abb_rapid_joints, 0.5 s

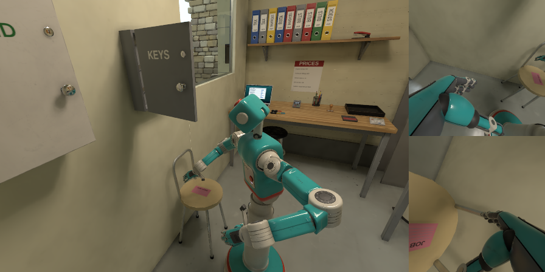R joints 4 57 -23 96 10 -61 27, 295 -364 633, -22 -53 -82, 97 -8 -21, 63, tips 10 -21 74, 14 81 77, 3 83 75, -8 83 72, -19 80 58. L joints 45 97 -45 104 136 -62 12, 290 245 859, -37 -71 -60, -91 14 39, 63, tips 10 8 81, 14 -69 82, 3 -70 83, -8 -70 80, -19 -69 68. Torso joints 230. Camera 500 659 1427, -26 -87 -42, -95 30 -4
T_ROB_R: MoveAbsJ [3.7,57.4,-22.6,96.3,10.3,-60.5,26.7], vmax, fine, tool0;
T_ROB_R: g_MoveTo 63.4;
T_ROB_R: Set_thumb [10.0,-20.7,73.6];
T_ROB_R: Set_index [13.6,80.5,76.6];
T_ROB_R: Set_middle [2.5,82.9,75.0];
T_ROB_R: Set_ring [-8.2,82.8,72.3];
T_ROB_R: Set_little [-19.4,79.9,58.3];
T_ROB_L: MoveAbsJ [45.2,96.5,-44.6,103.8,135.8,-62.5,12.1], vmax, fine, tool0;
T_ROB_L: g_MoveTo 63.4;
T_ROB_L: Set_thumb [9.9,7.6,81.3];
T_ROB_L: Set_index [13.9,-69.4,82.1];
T_ROB_L: Set_middle [2.6,-69.8,82.7];
T_ROB_L: Set_ring [-8.3,-70.2,80.2];
T_ROB_L: Set_little [-18.6,-68.7,67.6];
Set_torso [229.9];

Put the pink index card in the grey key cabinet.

T_ROB_R: MoveAbsJ [-19.5,53.8,0.1,91.5,13.7,-43.4,56.0], vmax, fine, tool0;
T_ROB_R: Set_thumb [9.9,-20.9,73.5];
T_ROB_R: Set_index [13.7,82.3,74.1];
T_ROB_R: Set_middle [2.6,82.2,75.2];
T_ROB_R: Set_little [-19.3,80.2,58.1];
T_ROB_L: MoveAbsJ [45.2,96.4,-44.6,103.7,135.7,-62.5,12.2], vmax, fine, tool0;
